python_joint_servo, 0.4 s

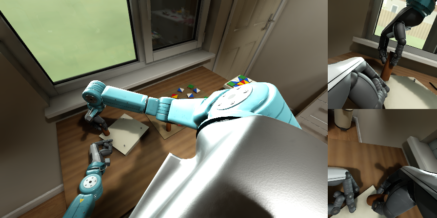R joints 47 25 -34 82 37 -85 12, 548 -216 865, -28 -8 -96, 92 26 -29, 18, tips 16 31 124, 21 63 124, 4 66 125. L joints 39 -5 -72 54 -66 -14 166, 497 -198 811, 12 -88 -46, -99 -6 -16, 0, tips 21 -44 80, 17 -48 125, 6 -43 74. Torso joints 327. Base. Head -57 47. Camera 103 -67 1383, 37 -58 -73, -84 -54 0
right.servo_j([0.820, 0.440, -0.598, 1.437, 0.648, -1.491, 0.202])
right.gripper.move(0.018)
right.move_thumb(0.016, 0.031, 0.124)
right.move_index(0.021, 0.063, 0.124)
right.move_middle(0.004, 0.066, 0.125)
left.servo_j([0.676, -0.090, -1.250, 0.934, -1.149, -0.249, 2.894])
left.gripper.move(0.000)
left.move_thumb(0.021, -0.044, 0.080)
left.move_index(0.017, -0.048, 0.125)
left.move_middle(0.006, -0.043, 0.074)
torso.move(0.327)
base.move(0.000, 0.000, 0.000)
head.move(-1.003, 0.813)

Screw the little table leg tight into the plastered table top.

right.servo_j([0.777, 0.294, -0.513, 1.445, 0.241, -1.746, 1.064])
right.gripper.move(0.004)
right.move_thumb(0.017, 0.047, 0.119)
right.move_index(0.020, 0.056, 0.122)
right.move_middle(0.004, 0.060, 0.123)
left.servo_j([0.671, -0.103, -1.244, 0.898, -1.181, -0.241, 2.914])
left.move_thumb(0.022, -0.045, 0.081)
left.move_index(0.015, -0.055, 0.126)
